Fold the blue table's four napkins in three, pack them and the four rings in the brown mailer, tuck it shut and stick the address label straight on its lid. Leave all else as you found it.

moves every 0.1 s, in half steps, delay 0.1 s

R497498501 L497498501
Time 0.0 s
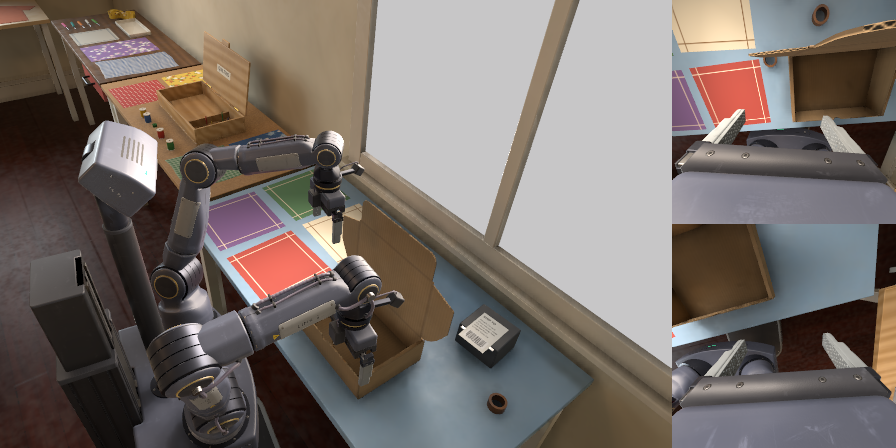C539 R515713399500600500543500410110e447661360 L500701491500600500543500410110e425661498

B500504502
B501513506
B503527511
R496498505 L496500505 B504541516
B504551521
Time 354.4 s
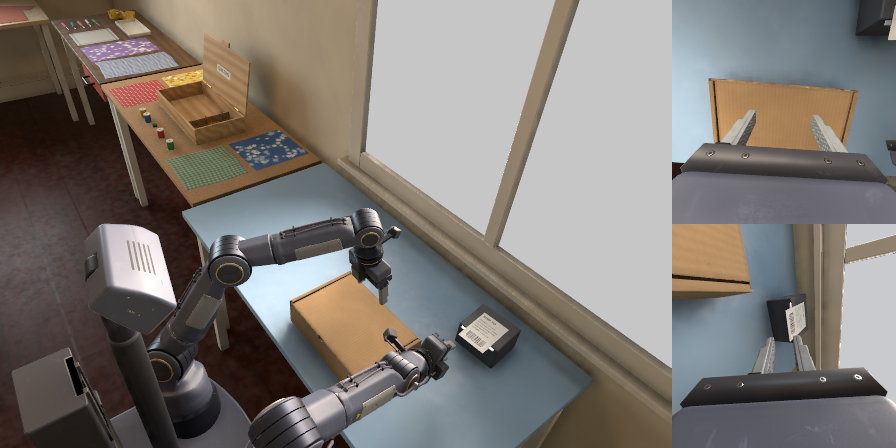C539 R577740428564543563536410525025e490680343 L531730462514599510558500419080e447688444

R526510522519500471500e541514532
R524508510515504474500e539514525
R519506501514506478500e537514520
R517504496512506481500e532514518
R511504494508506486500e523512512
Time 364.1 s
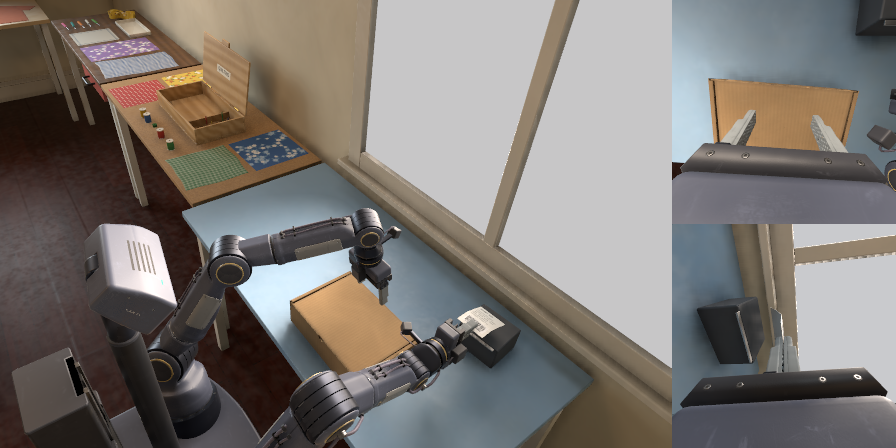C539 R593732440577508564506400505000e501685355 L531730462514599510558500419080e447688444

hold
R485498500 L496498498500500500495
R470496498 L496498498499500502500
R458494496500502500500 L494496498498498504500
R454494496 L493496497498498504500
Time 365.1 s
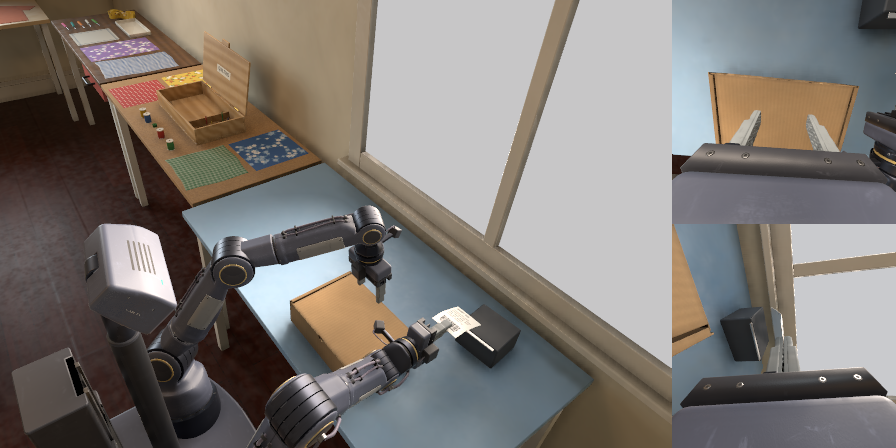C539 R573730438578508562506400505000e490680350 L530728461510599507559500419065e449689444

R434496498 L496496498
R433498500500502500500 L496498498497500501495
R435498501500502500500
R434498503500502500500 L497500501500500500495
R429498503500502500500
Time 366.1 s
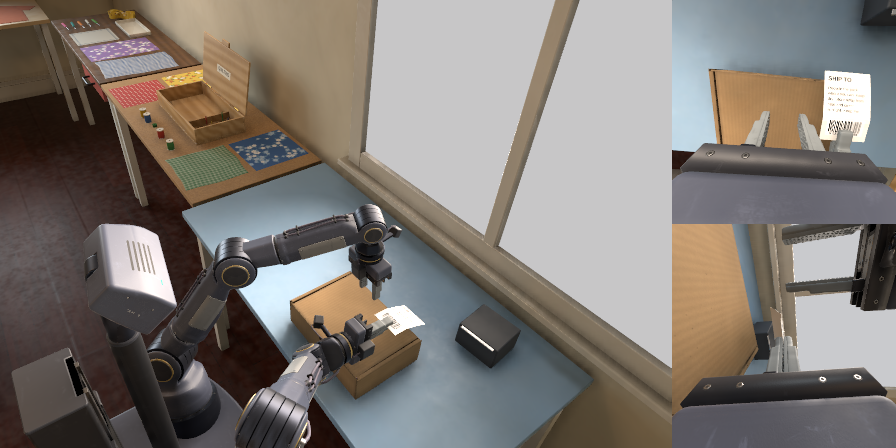C539 R539730439580509560507400505000e481678343 L529728461508599506560500420040e450690444

R428500516
R430502523497500501500
R429506529497500503500 L498500499
R434510533
R442514534498500504500
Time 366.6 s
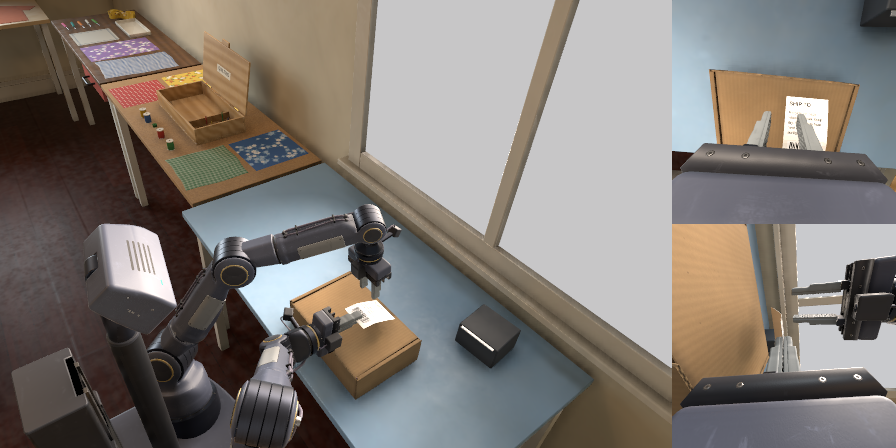C539 R521731444580512559509401507000e478677347 L529728461509599506560500420036e449690444

R461520527
R477524519498500504500
R492516508
R497504501
hold
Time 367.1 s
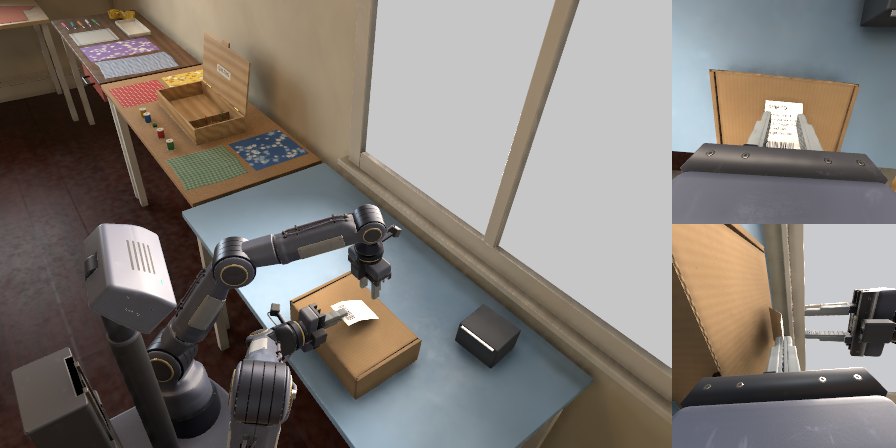C539 R514736449580514559512401508000e476676356 L529728461509599506560500420036e449690444

R498498499
hold
R498502499498500499500 L498502499
R500504500497500501500 L498506499499500502500
R500506500496500505500 L498510499
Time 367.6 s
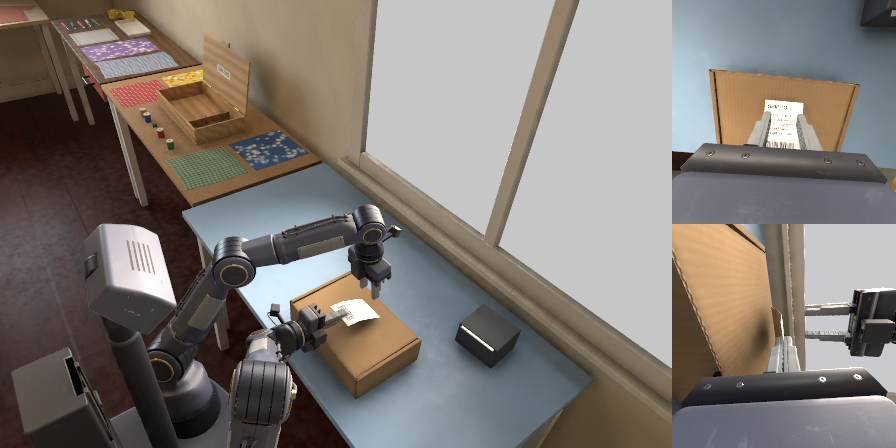C539 R514736449580515558512401509000e476676357 L529728461509599506560500420036e449689444

R500504500495500507500 L498512499499500502500
R498504499494500508500 L497512497499500502500
R498504499494500508500 L499514497497500501500
R497506497493500512500 L498516499497500501500
R495508496490500513500 L498518499499500502500
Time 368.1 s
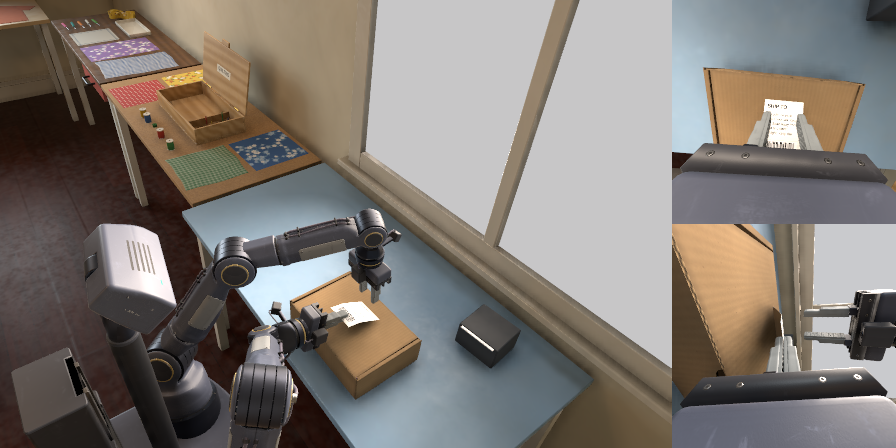C539 R514738449579523558518403513000e476676355 L529732461507600505560500420036e450690445

R494508498490500513500 L496518498498500504500
R494510498490500513500 L497520497
R494512498490500513500 L498520499497500503500
R495512496490498513500 L498518499
R497512497490500513500 L498520499499500502500
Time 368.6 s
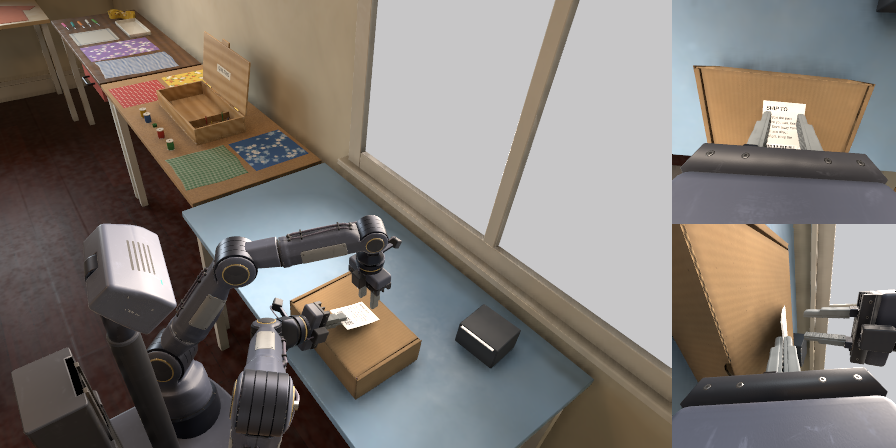C539 R513741449575537555530407522000e477676352 L529737460504600503560500420036e450690445

R496510498493500512500 L496518498499500502500
R496508500493500512500 L496516498498500504500
R498508499494500510500 L497516501
R498508499494500508500 L498516499499500502500
R499506497495500507500 L498514499497500501500
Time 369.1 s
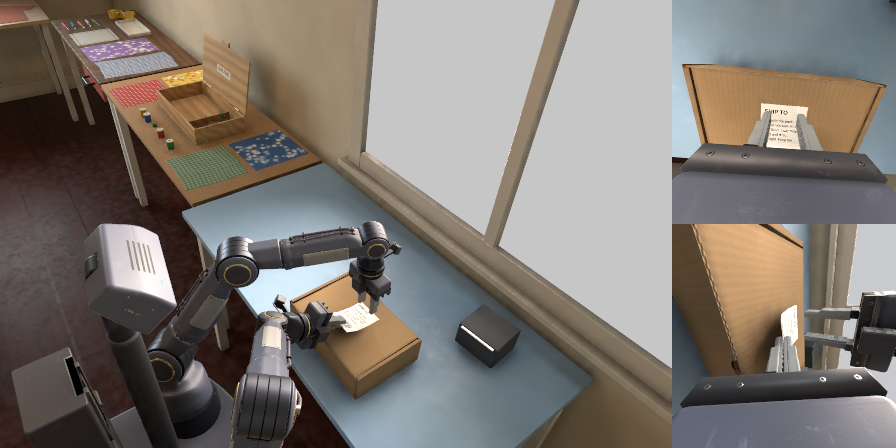C539 R513744449570549552540413529000e478677350 L529743460502600502559500420036e451691446

R498504499 L498512499
R500504500497500501500 L498510499499500502500
L496508498
L498506499
R498498499500500500500 L498502499
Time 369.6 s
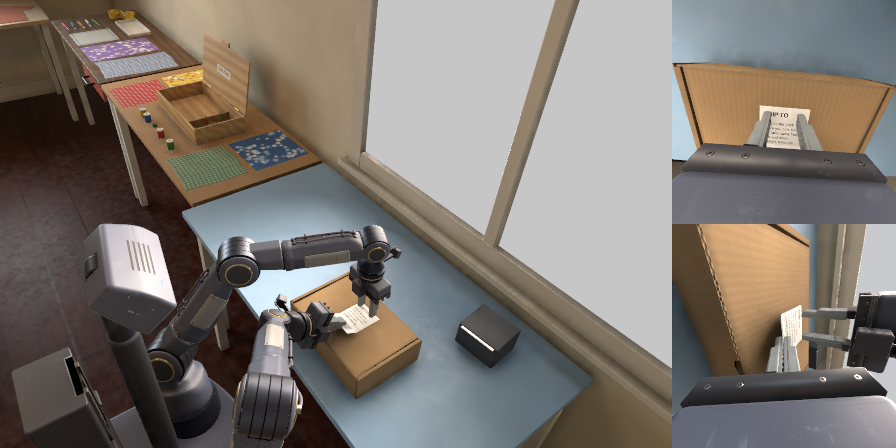C539 R513745449569551551541414531000e478677351 L529745460501600501559500420036e451691446

hold
hold
L498500499
L498502499
L498504499
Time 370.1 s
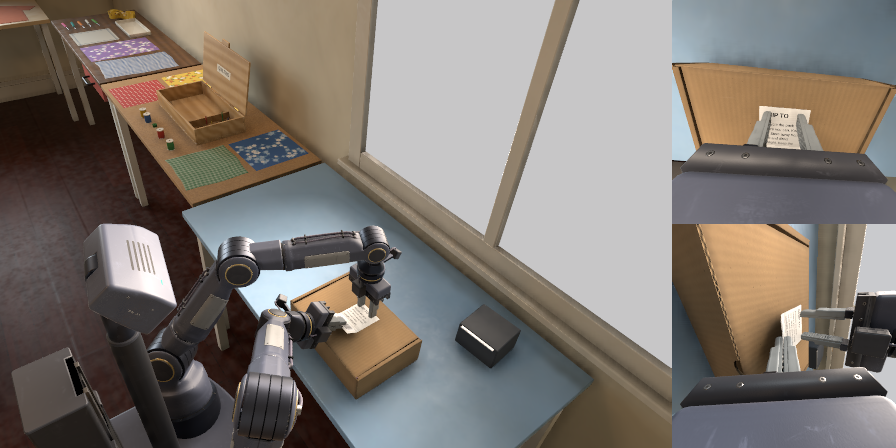C539 R513745449569551551541414530000e478677351 L529746460501600501559500420036e451691446

L498504499
L498504499
L498504499
L498504499
hold
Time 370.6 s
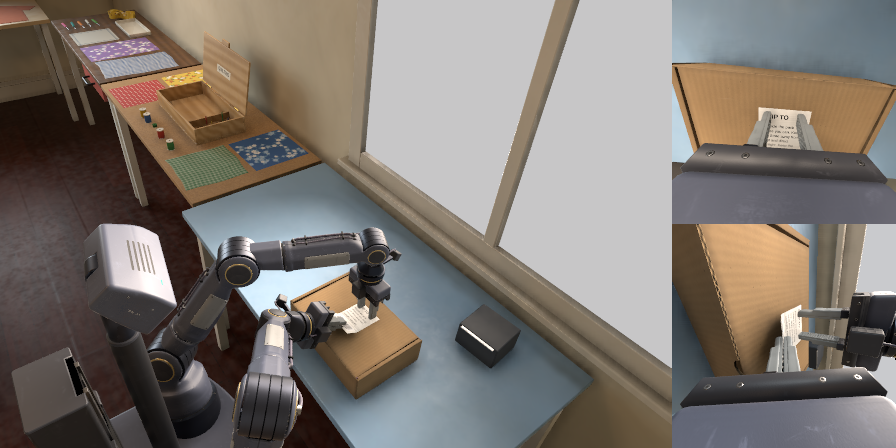C539 R513745449569551551541414530000e478677351 L529747460501600501559500420036e451691446

L498502499
L498502499
L498502499
L498504499
hold
L498506499
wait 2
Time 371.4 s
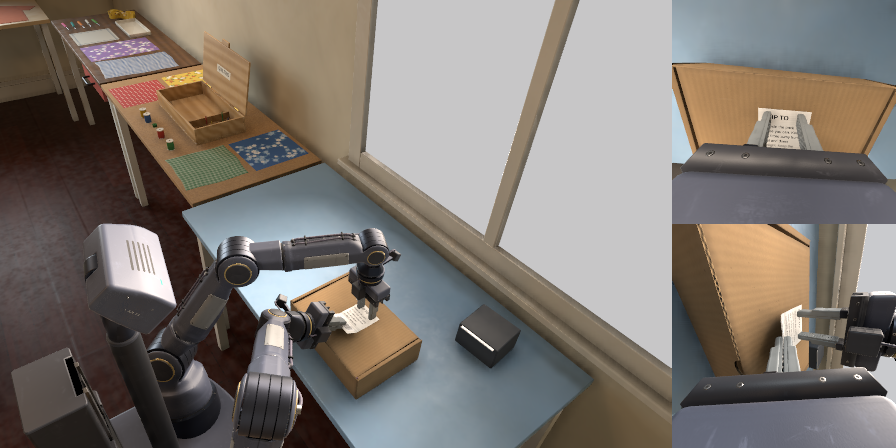C539 R513745449569552551542414531000e478677351 L529748460501600501559500420036e451691446

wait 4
R498498499500500500510
R498496499
R500494500
hold
hold
hold
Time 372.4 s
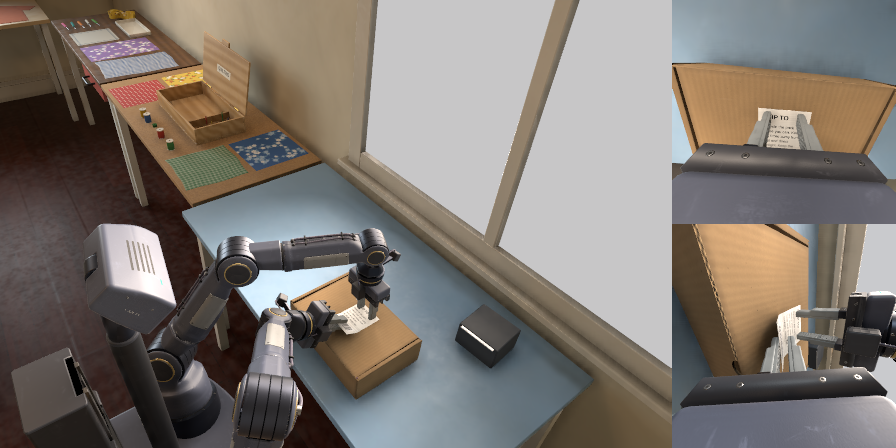C539 R513744449569552551542414531010e478677350 L529748460501600501559500420036e451691446

R495496496
R490492494
R485490489501500498500
R483488489
R482486486505502498500
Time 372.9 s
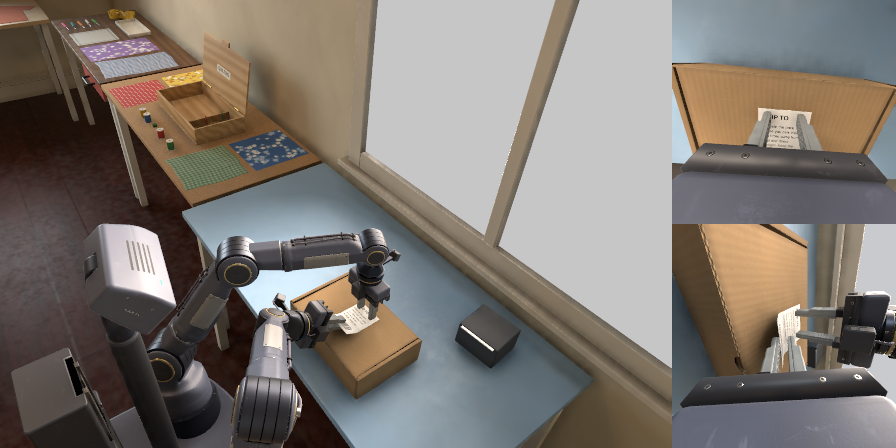C539 R511743448569551551541414531010e478677349 L529748460501600501559500420036e451691446

R478486484509504499500
R477486484513504499500
R479486487515502500500
R486490492
hold
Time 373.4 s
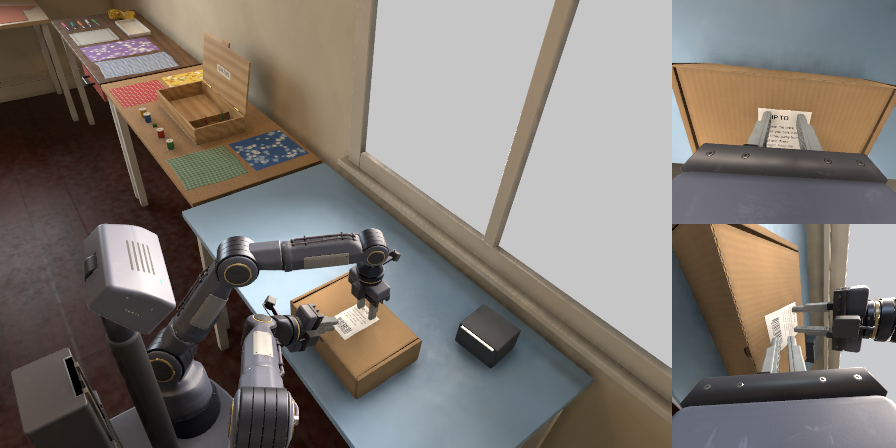C539 R506740444570546554541412522010e477677344 L529748460501600501559500420036e451691446

hold
hold
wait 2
R499500497
hold
hold
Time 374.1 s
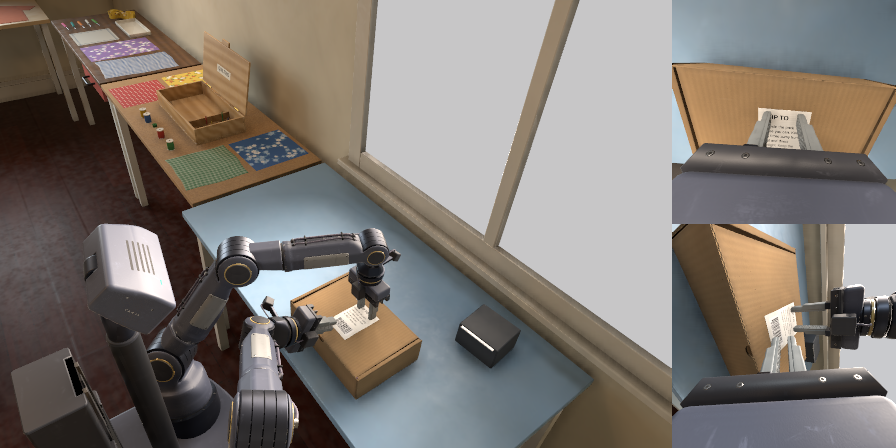C539 R506740444570546554541411521010e477677344 L529748460501600501559500420036e451691446

hold
R500496494503502499500
R504492486507502499500 L498504499
R507488479509502499500 L498500499
R511486474509502499500 L498494499
R512484472510502498500 L492490494
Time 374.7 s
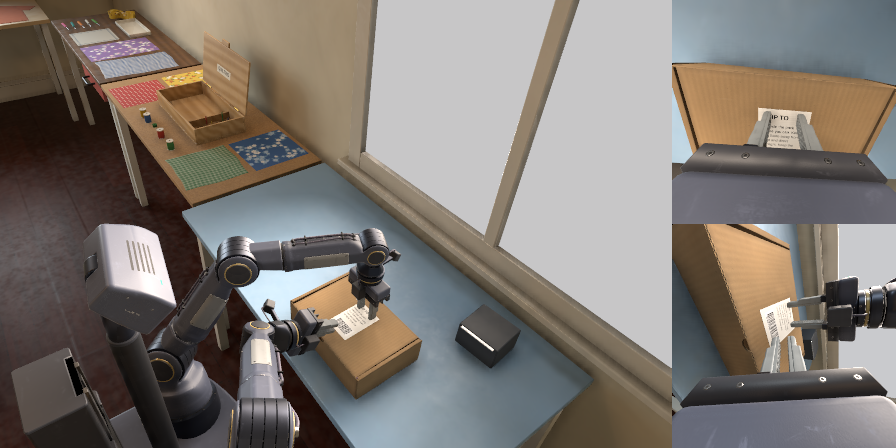C539 R507738441571543555541410516010e478677340 L529748460501600501559500420036e451691446

R511482468512502496500 L485486489
R512482466514502497500 L475488483
R515482465513502499500 L470494479
R517480466513500499500 L470500479
R517478466516500498500 L474504480
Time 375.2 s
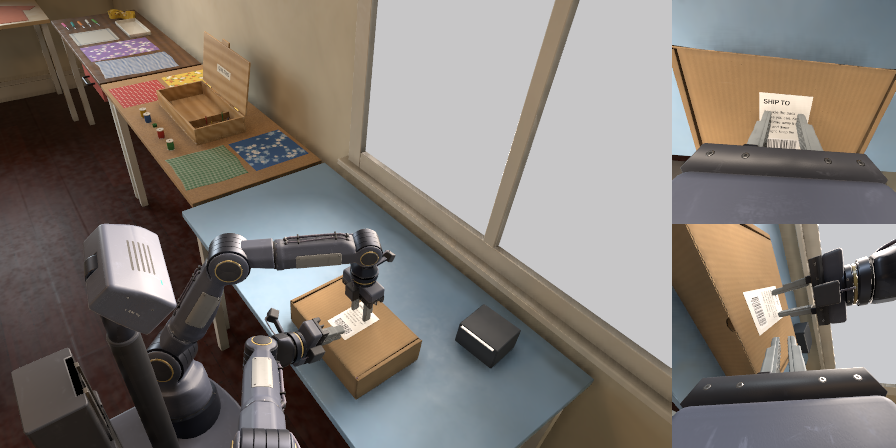C539 R512733432573535559540408505010e479680326 L523746456501600501559500420036e445687445

R518476462518502499500 L479506487
R519472460517502501500 L489508491
R523464455520500500500 L493508497
R526460453522498500500 L496506498
R530456450523498501500 L498504499
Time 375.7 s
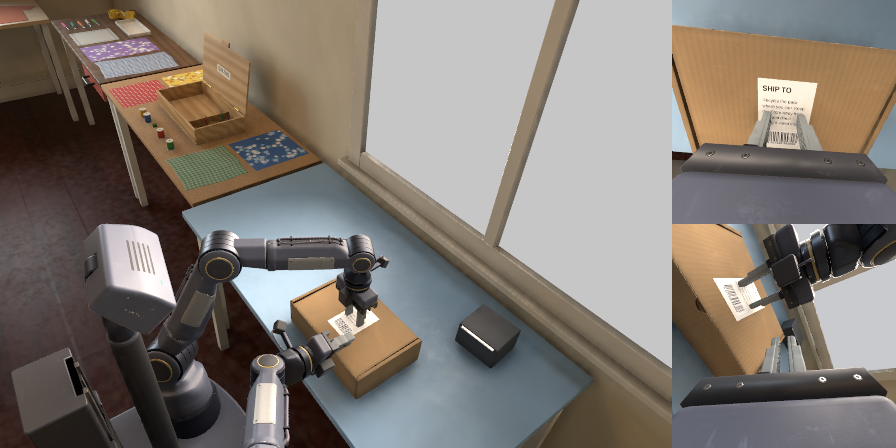C539 R518725421573524564540409489010e479688309 L520748454501600501559500420036e442685445

R530454450523500501500 L498504499
R526456453523500501500 L498504499
R524460458520500500500
R518468467515498500500e495540455
R515476476513500501500e501530468
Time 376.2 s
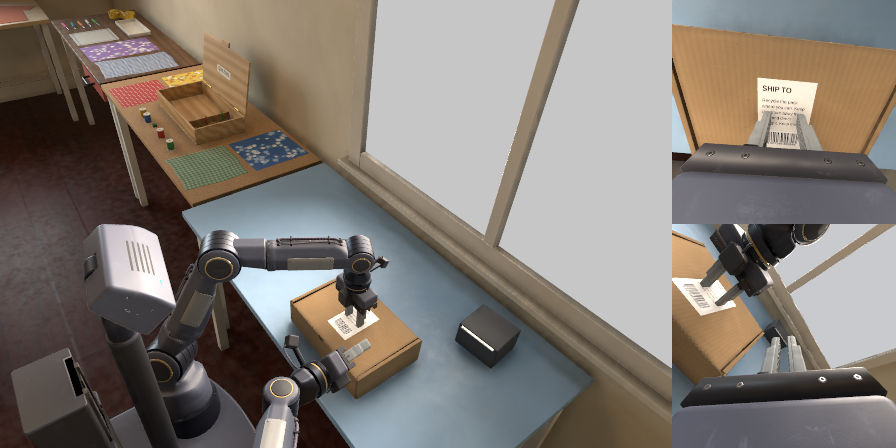C539 R525715409572513568541413473010e477700292 L520748454501600501559500420036e442685445

R505486487
R500494496503500499500
R498498499
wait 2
R497498501500500500540 L498506499
R497498501500500500540
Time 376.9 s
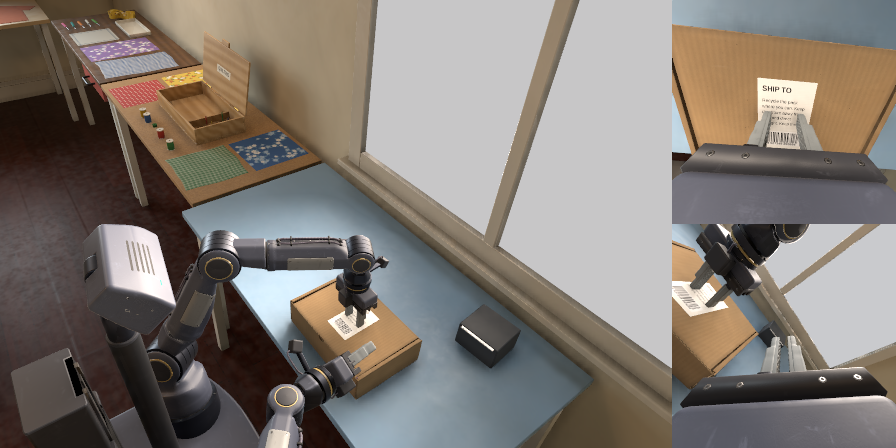C539 R526714408572510569541414470010e477702290 L520748454501600501560500420036e442685445

R497498501500500500540
R498498499500500500540
R498498499500500500540
R498500499500500500540
R499500502500500500540 L498500499
R499500502500500500540 L498494499
